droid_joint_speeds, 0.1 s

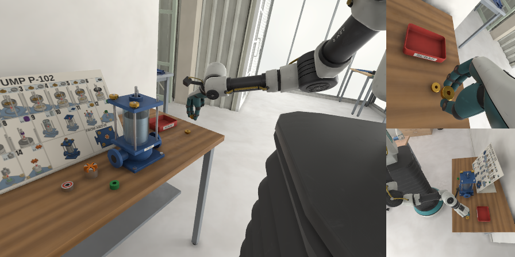R joints -12 56 84 23 -52 62, 364 -635 107, 0 0 -100, 62 -78 0, 21, tips 15 29 124, 24 65 125, 6 64 125, -10 43 56, -22 42 51. Torso joints 426. Base. Camera 218 204 435, 15 -90 -42, -97 -21 10

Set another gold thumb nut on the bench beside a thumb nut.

[0.34, -0.41, -0.60, -0.43, -0.08, 0.29, 0.94, 0.000, 0.000, 0.000, 0.000, 0.000, 0.000, 0.000, 0.000, 0.000, 0.000, 0.000, 0.000, 0.000, 0.000, 0.000, 0.000, 0.000, 0.000, 0.00]
